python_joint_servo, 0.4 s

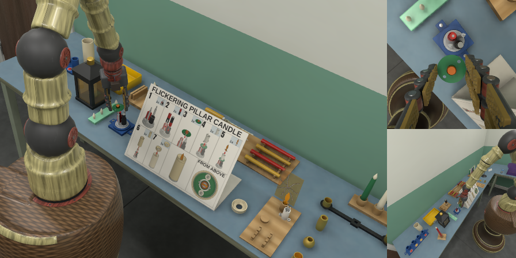R joints -8 5 36 113 1 14 151, 503 68 161, 20 3 -98, 58 -81 9, 44. Torso joints 242. Base. Camera -626 -565 1183, 73 21 -66, 35 -93 9
arm.servo_j([-0.139, 0.096, 0.620, 1.971, 0.019, 0.251, 2.633])
arm.gripper.move(0.044)
torso.move(0.242)
base.move(0.000, 0.000, 0.000)

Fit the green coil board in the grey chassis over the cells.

arm.servo_j([-0.095, 0.205, 0.651, 1.858, 0.260, 0.265, 2.490])
arm.gripper.move(0.041)
